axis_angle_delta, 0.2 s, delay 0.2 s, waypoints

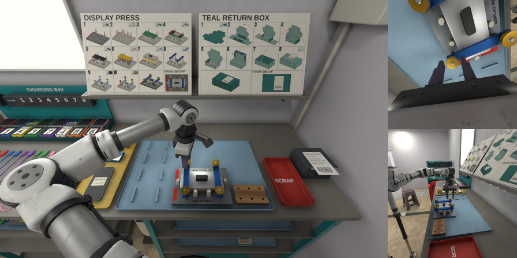R 663 29 83, 0 0 -100, -98 21 0, 38. Base. Head 0 38. Camera 256 0 563, 79 0 -62, 0 -100 0

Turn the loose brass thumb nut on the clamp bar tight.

position: 0.0 0.0 0.1; rotation: 0.00 -0.01 1.00 52.8
base: 0.0 0.0 0.0
